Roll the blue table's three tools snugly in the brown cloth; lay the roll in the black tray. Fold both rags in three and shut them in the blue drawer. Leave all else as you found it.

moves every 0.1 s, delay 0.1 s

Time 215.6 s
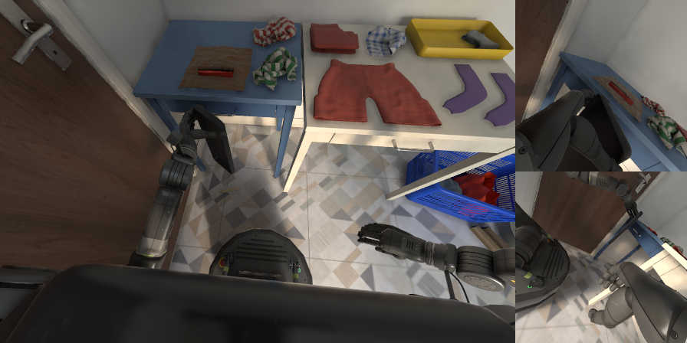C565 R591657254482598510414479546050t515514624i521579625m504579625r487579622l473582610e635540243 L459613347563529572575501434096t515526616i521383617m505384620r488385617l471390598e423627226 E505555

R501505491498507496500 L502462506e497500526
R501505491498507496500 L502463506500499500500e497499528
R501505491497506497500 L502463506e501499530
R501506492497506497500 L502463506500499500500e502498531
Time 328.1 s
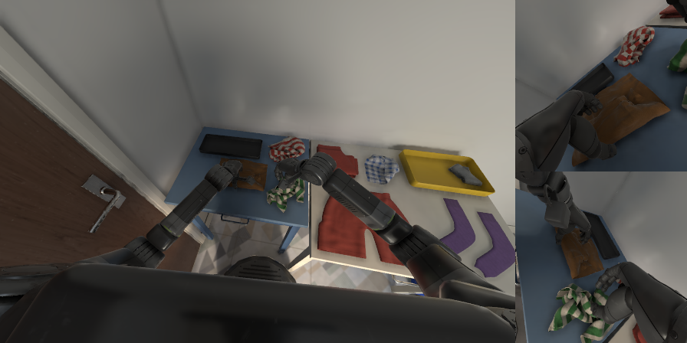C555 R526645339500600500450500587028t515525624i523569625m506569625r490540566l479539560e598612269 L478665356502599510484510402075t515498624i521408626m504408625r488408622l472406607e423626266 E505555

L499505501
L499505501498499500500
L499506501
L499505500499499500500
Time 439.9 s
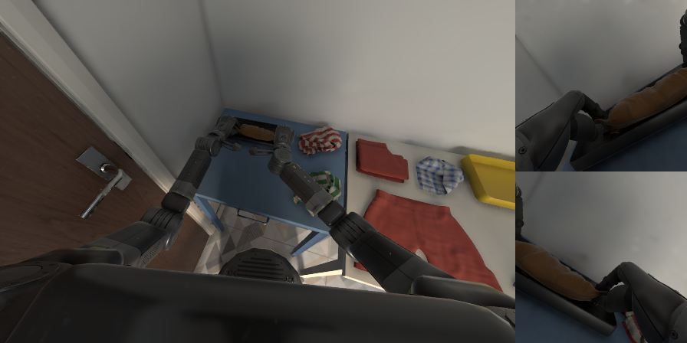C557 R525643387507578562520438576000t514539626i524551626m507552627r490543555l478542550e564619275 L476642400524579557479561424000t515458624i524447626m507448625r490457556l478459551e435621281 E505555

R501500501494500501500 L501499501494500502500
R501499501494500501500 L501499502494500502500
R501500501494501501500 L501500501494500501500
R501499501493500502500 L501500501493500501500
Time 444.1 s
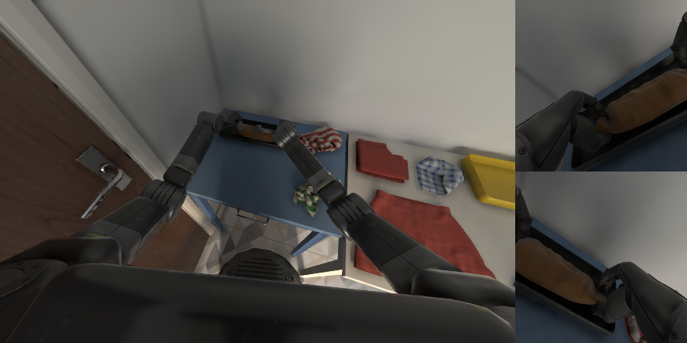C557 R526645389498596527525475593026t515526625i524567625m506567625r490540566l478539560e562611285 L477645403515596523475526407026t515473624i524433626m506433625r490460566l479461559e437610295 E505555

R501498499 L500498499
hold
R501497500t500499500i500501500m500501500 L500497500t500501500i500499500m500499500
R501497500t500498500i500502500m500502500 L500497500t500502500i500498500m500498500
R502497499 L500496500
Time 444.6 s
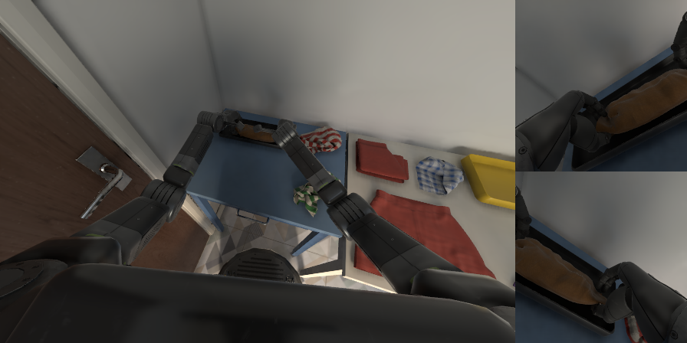C557 R526645389498596527525475593027t515526625i524568625m506568625r490540566l478539560e562611285 L476645403515596523475526407027t515474624i524432626m506432625r490460566l479461559e437609296 E505555

R502497498 L499497499
R502497498 L499496499
R502497499 L499496499
R502497499 L499496500
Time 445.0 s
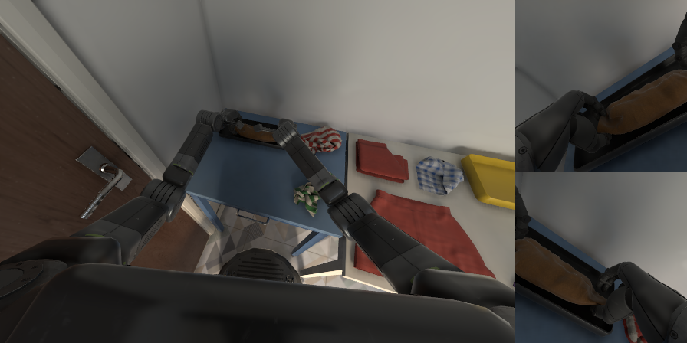C557 R526644389498596527525475593029t514525625i524569625m506569625r490540566l478539560e562611285 L476644403515596523475526407029t515475624i524431626m506431625r490460566l479461559e437609296 E505555

hold
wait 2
R500498499
Le510503498
Le518506496
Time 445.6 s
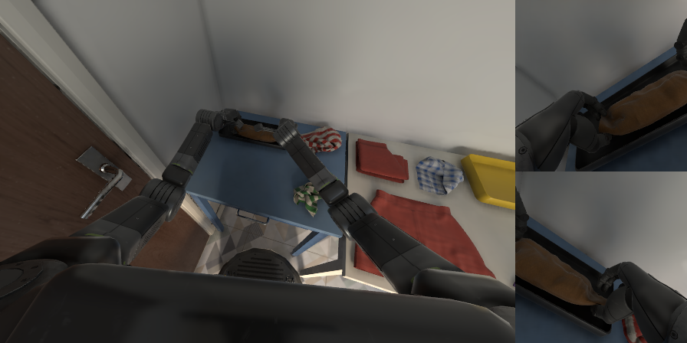C557 R527643389498596527525475593029t514525625i524569625m506569625r490540566l478539560e562611285 L476643403515596523475526407029t515475624i524431626m506431625r490460566l479461559e436609296 E505555

Le523507496
Le522505496
hold
hold
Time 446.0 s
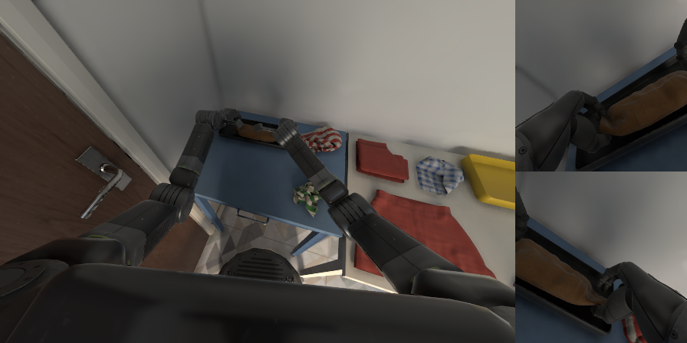C557 R526643389498596527525475593029t514525625i524569625m506569625r490540566l478539560e562611285 L476643403515596523475526407029t515475624i524431626m506431625r490460566l479461559e444611294 E505555

hold
hold
hold
R502498498t501498500i500502500m500502500 L499497499t500503500i500498500m500498500
R503497498t501496500i500504500m500504500 L498496499t500504500i500496500m500496500
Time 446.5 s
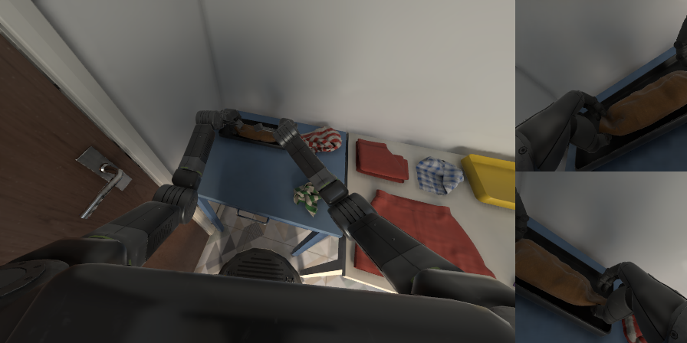C557 R526643389498596527525475593030t515524625i524569625m506569625r490540566l478539560e562611285 L476643403515596523475526407030t515475624i524431626m506431625r490460566l479461559e445611294 E505555

R504496497t500496500 L497495499m500496500e494498501
R503496497 L496496499500499499500e491498502
R503496497 L496496499e489498502
R503496497501500499500t500498500i500502500m500502500 L497496499t501502500i500498500m500498500e490498502
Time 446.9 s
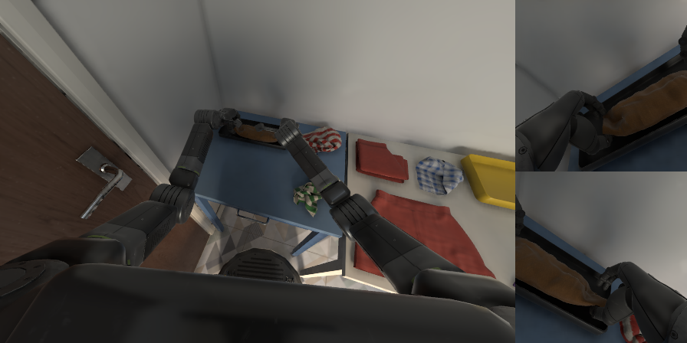C557 R528642388498596527525474593037t515520625i524573625m506573625r490540566l478539560e563611284 L474642403515596523475526407037t514479624i524427626m506427625r490460566l479461559e443611294 E505555

R503495497502500499500t500497500i500503500m500503500 L497494498501500500500t501504500i500497500m500497500e490499500
R503493496503500499500m500503500 L496492498503500499500e489501498
R503492495504500499500 L496492497504500499500t500502500e489502496
R503492495504500499500 L496492497504500499500e489502496
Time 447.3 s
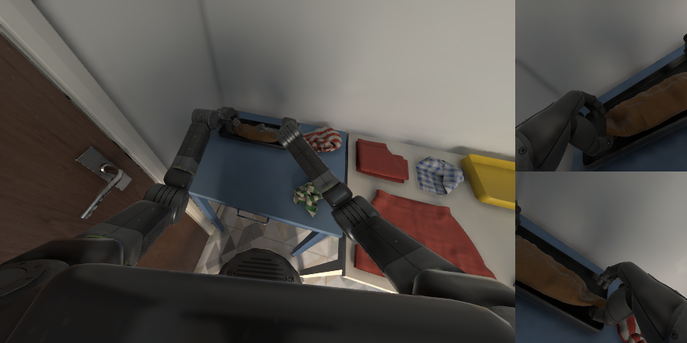C557 R529640387499595530525472593043t515518625i524576625m506576625r490540566l478539560e565612283 L473640403516595525476528407043t515482624i524424626m506424625r490460566l479461559e439611294 E505555

R503492495504500499500 L497491497504500499500
R503492496505500499500t500498500i500502500m500502500 L496492497504500499500t500502500i500498500m500498500
R501490494506500498500t500497500i500503500m500503500 L498490495506501498500t500503500i500497500m500497500
R498490492507500498500t500497500i500503500e506504493 L498489492508500498500
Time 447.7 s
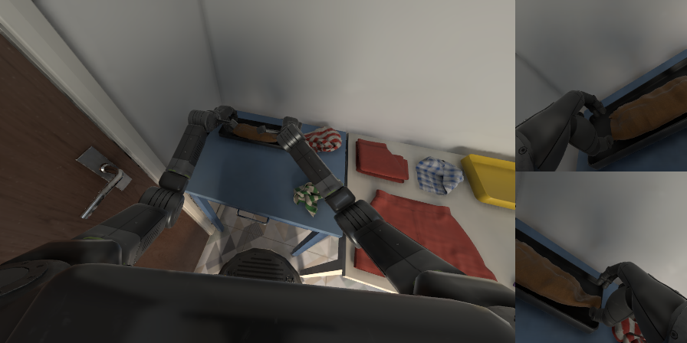C557 R530638386500593536525465591045t515517625i524577625m506578625r490540566l478539560e567613281 L471637402517594530476534409046t515483624i524423626m506423625r490460566l479461559e435612292 E505555

R496488491508500498500 L498489490508500498500
R496488490509500498500 L498488490508500498500
R497488491508500498500 L499488490508500498500
R497489491508500498500 L500488490508500498500
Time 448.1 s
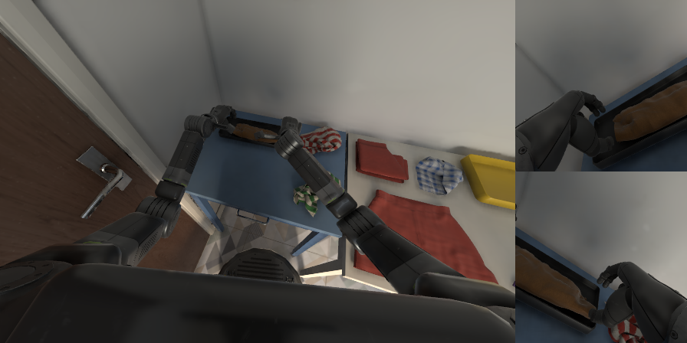C557 R529633383503589545523455586050t515515625i524579625m506579625r490540566l478539560e569616278 L471633399520589541477544413049t515485624i524421626m506421626r490460566l479461559e433616287 E505555

R497488491508500498500 L499488490509500498500
R497489490508500498500 L499488491509500498500
R497488491509500498500 L498489490508500497500
R497489491508500497500 L499488491508500497500
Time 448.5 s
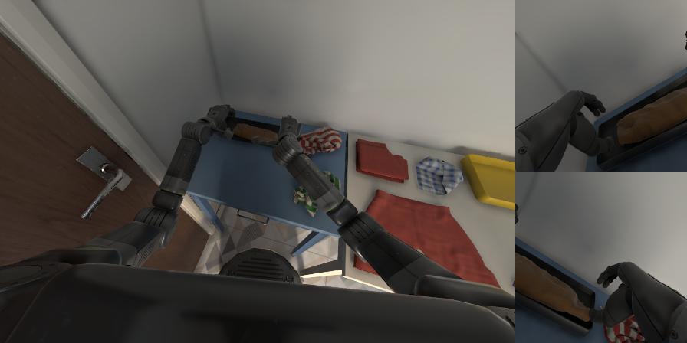C557 R527629380506584555522446581050t515515625i524579625m506579625r490540566l478539560e570618275 L470629396522583551479555419049t515485624i524421626m506421626r490460566l479461559e431620281 E505555

R496488491508500497500 L499488490508500498500
R496489492508500498500 L499489491508500498500
R498493494 L499492494
hold
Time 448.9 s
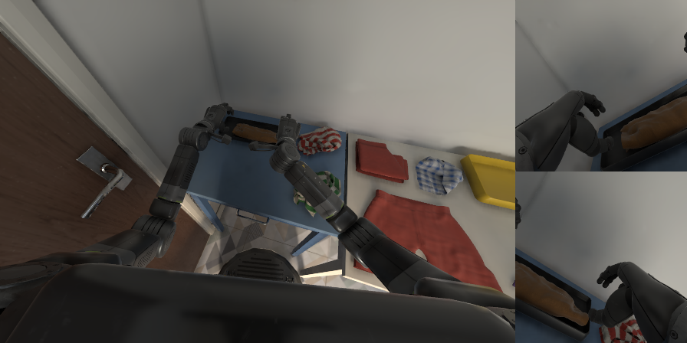C557 R526625378508577563520436575050t515515625i524579625m506579625r490540566l478539560e570620272 L470624393525577559481564425049t515485624i524421626m506421626r490460566l479461559e430622276 E505555

R501498499501500500500 L501498499501500500500
R501499500
hold
hold
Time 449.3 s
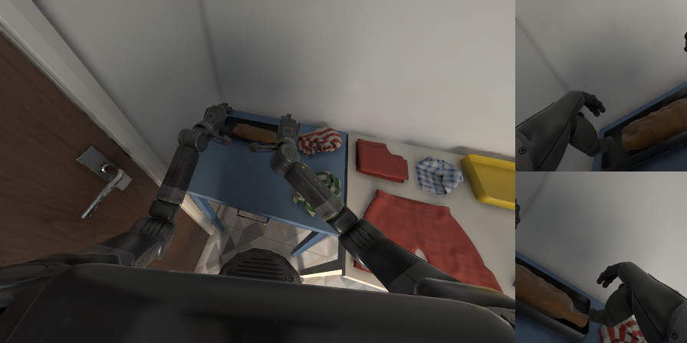C557 R526624378508576564520435574050t515515625i524579625m506579625r490540566l478539560e570620271 L470624393525576560481564426049t515485624i524421626m506421626r490460566l479461559e429623275 E505555

B496499495
B486496481
B472492463
B460488447
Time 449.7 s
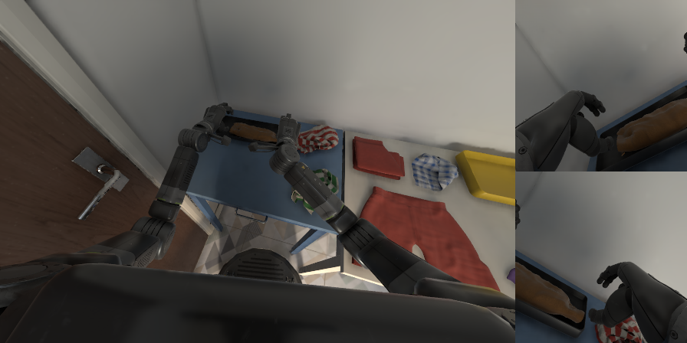C557 R526625377509576564520436574050t515514625i524579625m506579625r490540566l478539560e570620271 L470625392525576559481564426049t515485624i524421626m506421626r490460566l479461559e429623273 E505555

B455487441
B458488445
B467491457
B482495475
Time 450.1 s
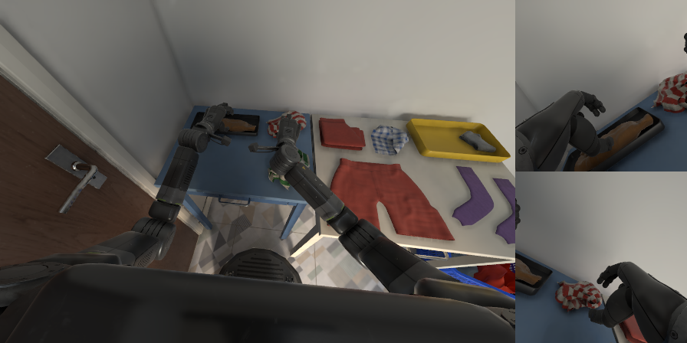C557 R526624378508576565520435573050t515514625i524579625m506579625r490540566l478539560e568621275 L470623394525576560481565426049t515485624i524421626m506421626r490460566l479461559e427623277 E505555

hold
hold
hold
hold
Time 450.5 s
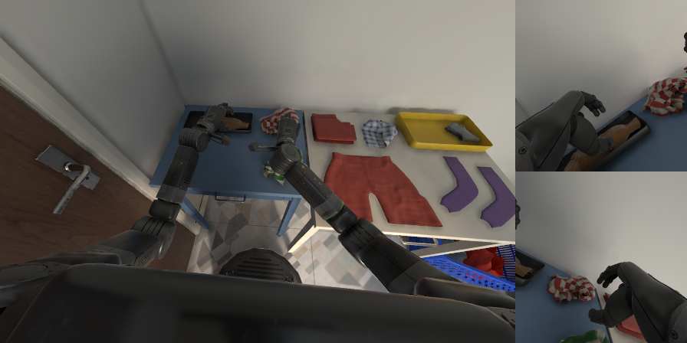C557 R526625378508576564520436574050t515514625i524579625m506579625r490540566l478539560e570620270 L470625393525576560481564426049t515485624i524421626m506421626r490460566l479461559e430623275 E505555

hold
hold
hold
hold
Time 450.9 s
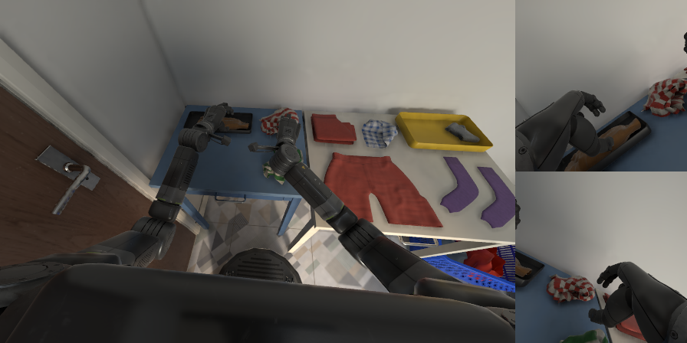C557 R526624378508576564520435574050t515514625i524579625m506579625r490540566l478539560e570620271 L470624393525576560481565426049t515485624i524421626m506421626r490460566l479461559e429623275 E505555

hold
hold
R501499498 L501498497
R506498492497499500500t500499500i500501500m500501500 L504498490498502502500t500501500i500499500m500499500
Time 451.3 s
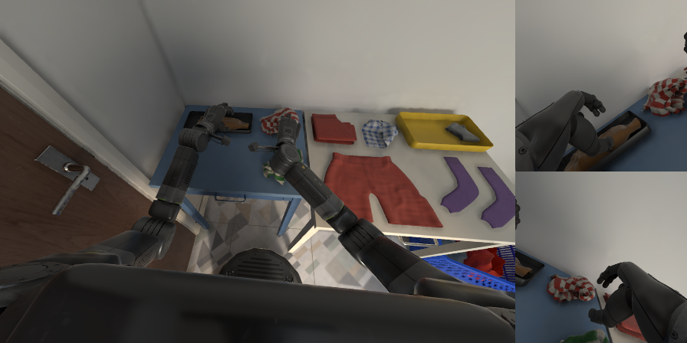C557 R526624378508576564520436574050t515514625i524579625m506579625r490540566l478539560e570620271 L470624393525576560481564426049t515485624i524421626m506421626r490460566l479461559e430623275 E505555

R512499487494498500500 L507499481495505504500
R516498483492498500500 L509499476493506505500t500501500i500499500
R516499483491498500500 L509499475493507505500
R515499483491498500500 L510499476494507505500
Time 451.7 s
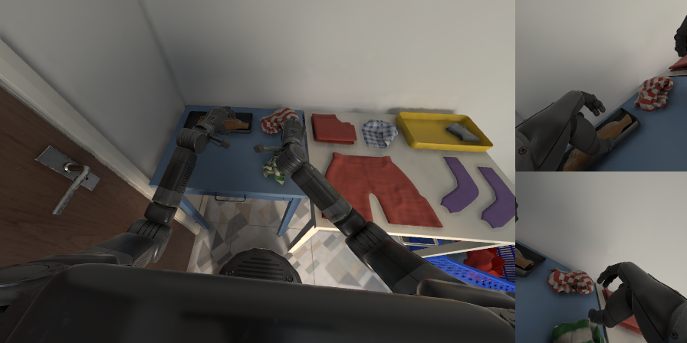C557 R530624373507581558518442579051t515514625i524580625m507580625r490540566l478539560e574621269 L472624386524581553473558423051t515486624i524420626m506420626r490460566l479461559e427623273 E505555

R515499483491497500500 L509499476494507505500
R515499483491498500500 L510499476493506505500
R515499483491498500500 L510499476493506505500
R515499483491498501500 L509499476493506505500
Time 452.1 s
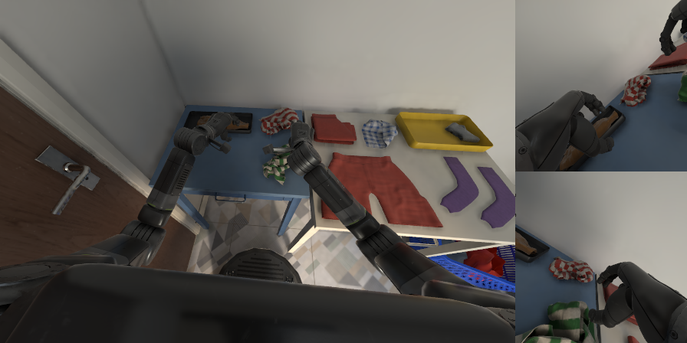C557 R536625366505588548516452586051t515514625i524580625m507580625r490540566l478539560e581620267 L476624377523587544463549421051t515486624i524420626m506420626r490460566l479461559e423623272 E505555

R515499484491498501500e519494497 L509499476493507505500
R515499483491498500500 L509499476493507504500
R515499484492497500500 L509499477494506504500
R515499484492497500500 L509499477494506505500
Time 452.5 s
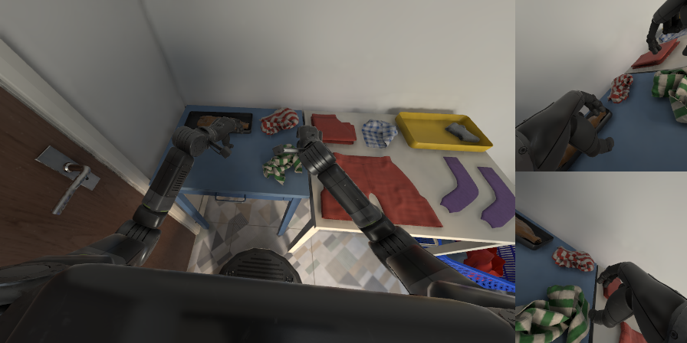C557 R541625359504593538513462592051t515514625i524580625m507580625r490540566l478539560e587618265 L479625367521592534453540421051t515486624i524420626m506420626r490460566l479461559e420622272 E505555

R515499484491498500500 L510499476493507505500
R515499483491498500500 L510499476493507505500
R515499484491498500500 L509500476493506505500
R515500483491498500500 L509499476493506505500
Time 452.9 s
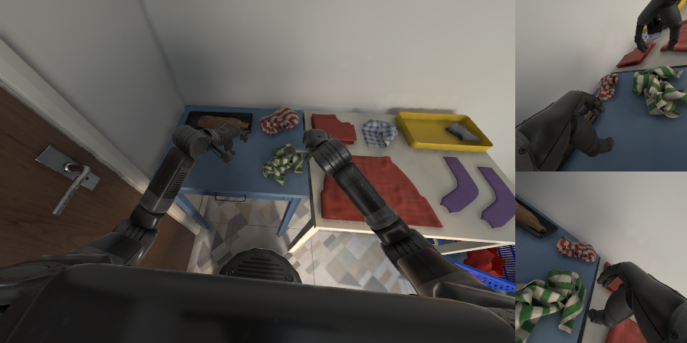C557 R547625353502596527510473596051t515514625i524580625m507580625r490540566l478539560e593616263 L483625358517596524444529423051t515486624i524420626m506420626r490460566l479461559e418621272 E505555

R513499485492498500500 L509499478494506504500
R509499489494498500500 L506499485496504503500
hold
hold
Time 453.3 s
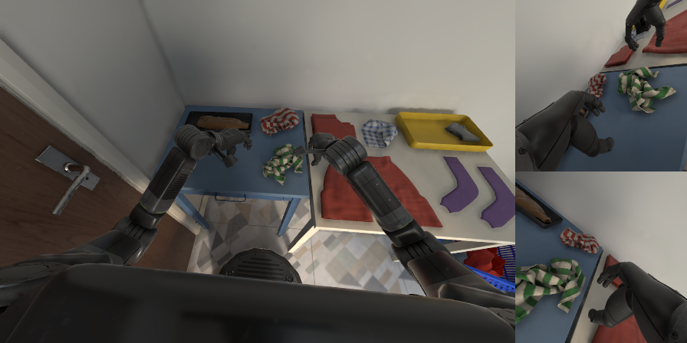C557 R552625347501598517508482598051t515514625i524580625m507580625r490540566l478539560e598614262 L485625350513598517438521425051t515486624i524420626m506420626r490460566l479461559e418620274 E505555

hold
L500499500
hold
R500500500
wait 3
Lt500501500i500498500
Lt500507501i498492501m499511495
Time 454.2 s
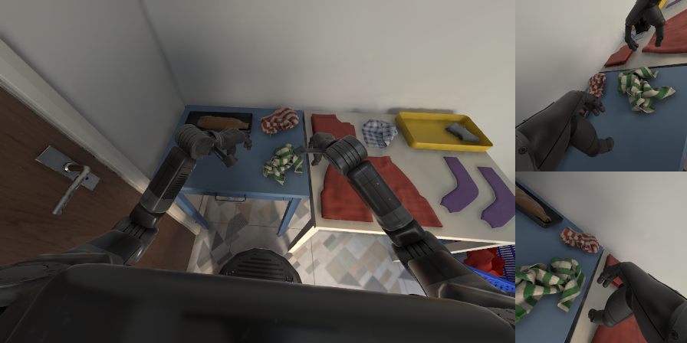C557 R552625348502598517508483598051t515514625i524580625m507580625r490540566l478539560e598614262 L485625350513598516438521425051t515486624i524420626m506420626r490460566l479461559e418620274 E505555

Lt500515501i495483500m499527480
Lt500521499i494480499m500532462
Lt500518498i494484497m501521459
Lm501509473
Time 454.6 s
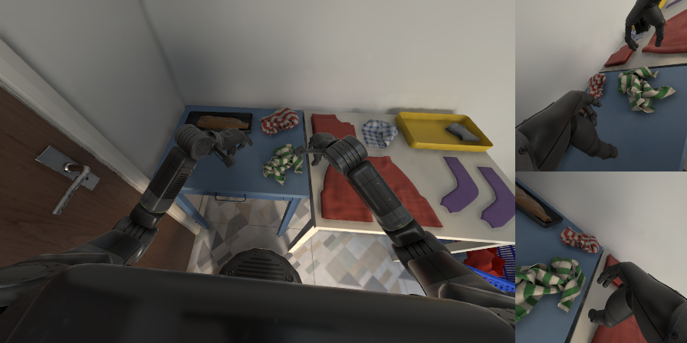C557 R552625348501598517508483598051t515514625i524580625m507580625r490540566l478539560e598614262 L485625350513598516438521425064t515505625i518399625m505452594r490460566l479461559e418620274 E505555

hold
Li499497499m500501496
hold
Rt501499500i500502501m500499500
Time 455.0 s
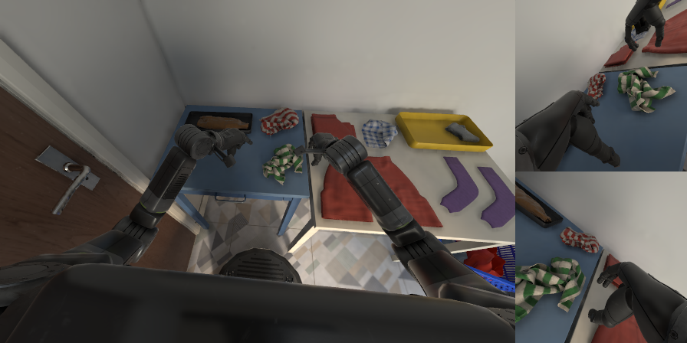C557 R552625348501598517508483598051t515514625i524580625m507580625r490540566l478539560e598614262 L485625350513598516438521425070t515512623i515396624m506457575r490460566l479461559e418620274 E505555

Rt500494501i498508502m499489495
Rt500485501i495516501m498474481
Rt500479499i494518499m499468463
Rt501482497i494515496m501479459
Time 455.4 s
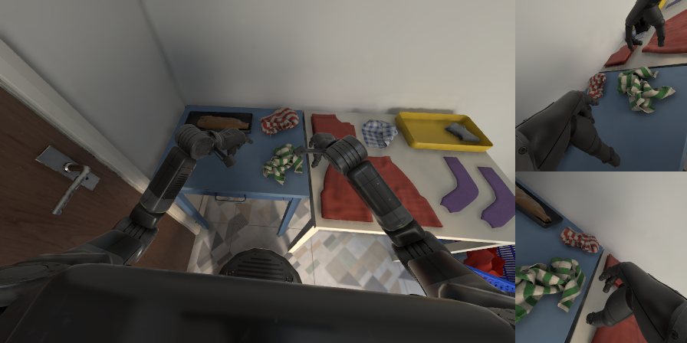C557 R552625348501598517508483598059t515502626i520594627m505559611r490540566l478539560e598614262 L485625350513598516438521425071t515512623i515395624m506457575r490460566l479461559e418620274 E505555

Rm501491472
Rt500495499
Ri499502500m500499496
hold
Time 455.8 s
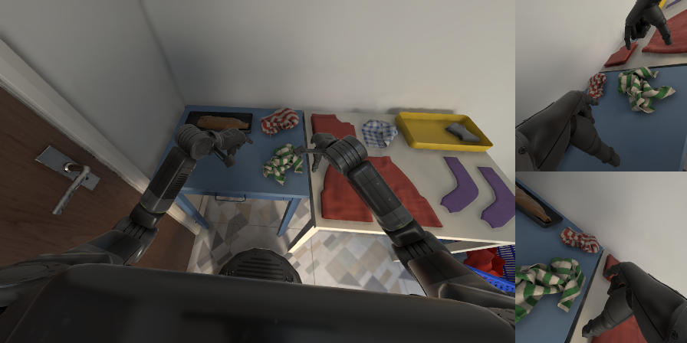C557 R552625348502598517508483598071t515488623i516605623m506544576r490540566l478539560e598614262 L485625350513598516438521425071t515512623i515395624m506457575r490460566l479461559e418620274 E505555

hold
hold
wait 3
R495501498500493499500t500507502i500493502 L500500499500503501500t500498501i500502501
R491503495500486498500t500513502i500487502 L500500498500506502500t500493501i500507501
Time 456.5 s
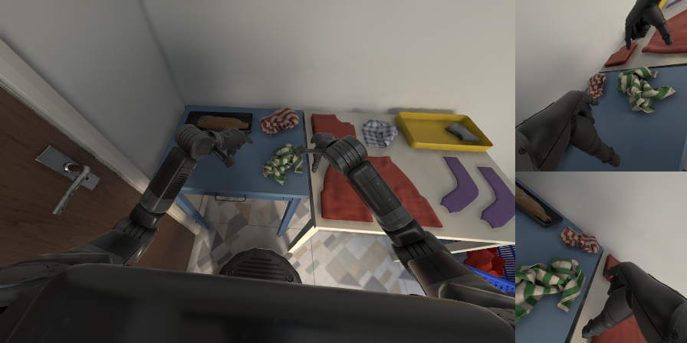C557 R552625348502598517508483598072t515488623i515606624m506544575r490540566l478539560e598614262 L485625350513598516438521425071t515512623i515395624m506457575r490460566l479461559e418620274 E505555

R489504494500482497500t500515501i500484501 L500501497500507503500t500488501i500511501
R489504494500481497500t500511500i500489500 L500501497500508503500t500487501i500512501
R490504494500481497500t500509500i500490500 L500501497501508503500i500513500
R489504494500481497500t500511500i500488500 L499501498501508502500i500512500
